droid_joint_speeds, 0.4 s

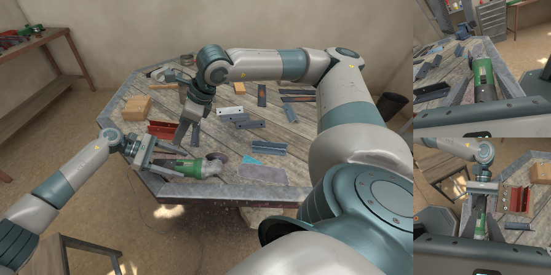R joints 90 66 -80 135 -94 74 25, 504 -242 198, 30 30 -91, 71 -70 0, 27. L joints 62 0 -73 64 -61 73 -88, 502 -243 56, -57 -68 -46, -72 69 -12, 83. Torso joints 609. Base. Head -39 44. Camera 119 -54 600, 56 -45 -70, -62 -78 0

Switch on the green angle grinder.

[0.00, 0.00, 0.00, 0.00, 0.00, 0.00, 0.00, 0.79, -0.05, -0.03, -0.02, -0.08, -0.02, -0.01, -0.08, 0.35, 0.000, 0.000, 0.000, 0.000, 0.00, 0.00]
